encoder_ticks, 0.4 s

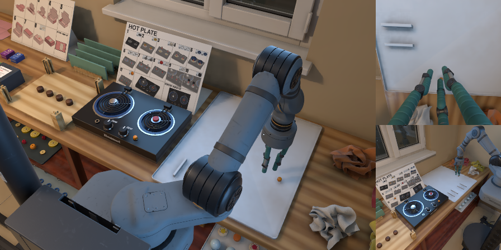R joints 48 -40 47 102 -9 36 28, 541 -166 74, -1 1 -100, 71 70 0, 30. Torso joints 827. Base. Camera -228 -276 982, 62 35 -70, 50 -87 1
2594,1588,2587,3214,1950,2455,2368,30,827,0,0,2048

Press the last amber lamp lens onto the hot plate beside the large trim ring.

2635,1601,2653,3120,1935,2482,2315,30,829,0,0,2048
